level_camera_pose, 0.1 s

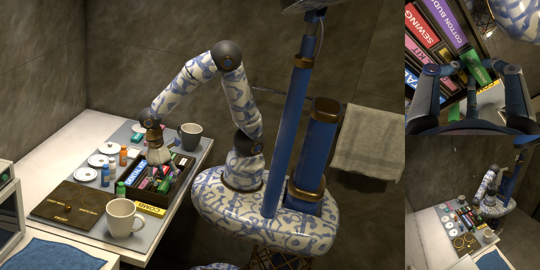R -38 898 1258, 24 97 0, 24 -6 -97, 31, tips 0 -23 145, 24 14 146, -18 8 144. Base. Camera 1798, 6 48 87, 99 -11 0
R490724565524597500524494403031t500500500i500500500m500500500 B500500500

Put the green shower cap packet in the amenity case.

R490727565525597499523493403016t500503499i490494496m505501499
